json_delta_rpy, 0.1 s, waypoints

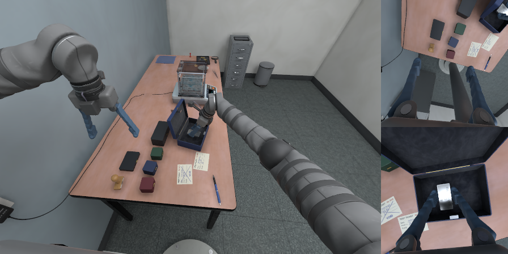R 674 51 60, 8 40 -91, 98 -22 -1, 35. L 397 289 326, 0 0 -100, 15 -99 0, 124. Camera 100 8 688, 69 7 -72, 10 -99 0

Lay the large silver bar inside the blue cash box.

{"right": {"position": {"x": -1.1, "y": -0.1, "z": -24.0}, "rotation": {"roll": -0.1, "pitch": -0.2, "yaw": -0.1}, "grip": 0.21}, "left": {"position": {"x": 0.0, "y": 0.0, "z": 0.1}}}
